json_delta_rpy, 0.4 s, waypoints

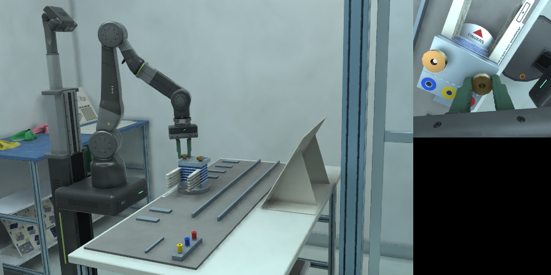R 386 64 147, 0 0 -100, -84 -54 0, 27. Base. Camera 1189 -1470 585, -41 89 -21, 91 41 -4

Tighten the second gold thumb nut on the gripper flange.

{"arm": {"position": {"x": 0.3, "y": -0.4, "z": -0.4}, "rotation": {"roll": 0.0, "pitch": 0.0, "yaw": -52.4}, "grip": 0.00}, "base": {"forward": 0.1, "left": -0.1, "turn_left": 0.0}}
